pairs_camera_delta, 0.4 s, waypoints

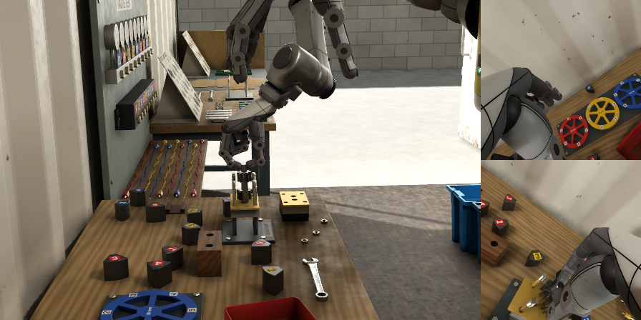R 7 16 1332, 3 97 23, -100 3 2, 0, tips 18 39 121, 19 61 123, 7 48 68, -11 47 60. L 62 -104 727, 2 97 25, 100 -2 1, 104, tips 9 10 133, 25 -112 135, 6 -113 135, -11 -113 131. Base. Camera 1349, -2 -97 -25

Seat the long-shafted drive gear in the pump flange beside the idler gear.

R: position x=+0 y=+7 z=+2 rotation rx=-0.1 ry=+0.0 rz=+0.0 thumb thumb_x=+1 thumb_y=+12 thumb_z=-4 index index_x=+2 index_y=-12 index_z=-6 middle middle_x=+0 middle_y=+0 middle_z=+0 ring ring_x=+0 ring_y=+0 ring_z=+0 | L: position x=+0 y=+0 z=+0 | base forward=+0 left=+0 turn_left=+0.0
